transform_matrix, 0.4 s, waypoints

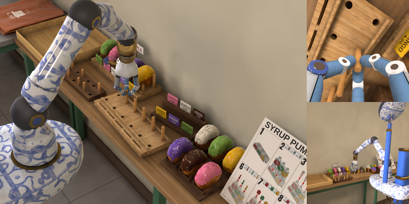R 505 133 82, -1 0 -100, 100 -6 -1, 8, tips 0 -12 146, 10 6 146, -10 6 146. Base. Camera -319 -1092 1170, 49 62 -61, 80 -60 3
matrix: 0.056 0.998 -0.009 0.505 0.998 -0.057 -0.005 0.133 -0.005 -0.008 -1.000 0.082; gripper: 0.008; thumb: 0.000 -0.012 0.146; index: 0.010 0.006 0.146; middle: -0.010 0.006 0.146
base: 0.000 0.000 0.000

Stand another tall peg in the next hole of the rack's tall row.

matrix: 0.056 0.998 -0.009 0.505 0.998 -0.057 -0.005 0.133 -0.005 -0.008 -1.000 0.083; gripper: 0.014; thumb: 0.000 -0.015 0.146; index: 0.013 0.007 0.146; middle: -0.013 0.008 0.146
